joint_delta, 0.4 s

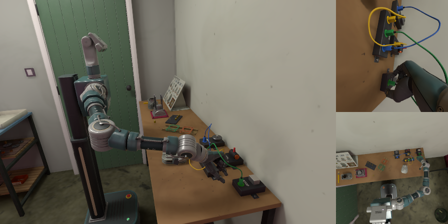R joints 41 73 -45 65 106 -35 -93, 605 -588 66, 49 -47 -74, 65 76 -5, 19, tips 15 23 125, 15 71 125, 6 43 73, -10 41 63, -22 39 57. Torso joints 707. Base. Camera 293 -1147 581, 15 93 -35, 98 -18 -5

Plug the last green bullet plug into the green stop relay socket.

R352665507675644611493499t500500499i500500500m500500501r500499502l501500502 B500500500
